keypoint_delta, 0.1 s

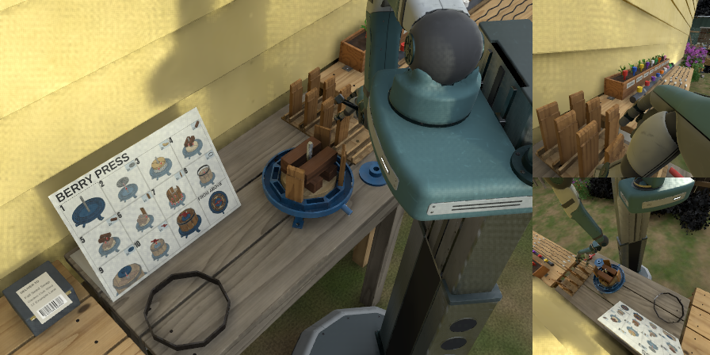R 211 988 1193, -46 76 45, 53 -17 83, 41, tips 15 9 125, 15 85 126, 6 44 74. Base. Camera 1153, 0 73 68, 100 1 0

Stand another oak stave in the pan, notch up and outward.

R517520510469465523493480518t500500500i500501500m500500499 B500500500
